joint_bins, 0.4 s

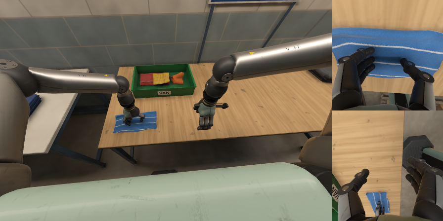R joints 117 44 -125 129 -67 5 -10, 413 -219 140, 0 -1 -100, -100 1 0, 88, tips 0 -54 145, 23 52 147, 0 52 147, -23 52 147. L joints 94 29 -120 99 -62 -1 -111, 505 164 19, 0 2 -100, -1 -100 -2, 59, tips 0 39 145, 23 -37 147, 0 -38 147, -23 -38 147. Torso joints 744. Base. Head -5 55. Camera 127 -7 659, 57 -5 -82, -9 -100 0

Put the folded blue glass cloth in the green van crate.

128 128 128 128 128 128 128 179 128 128 128 128 128 128 128 128 128 128 128 128 128 128 128 128 128 128 128 91 128 124 128 128 133 128 128 133 128 128 133 128 128 128 128 128 128 128
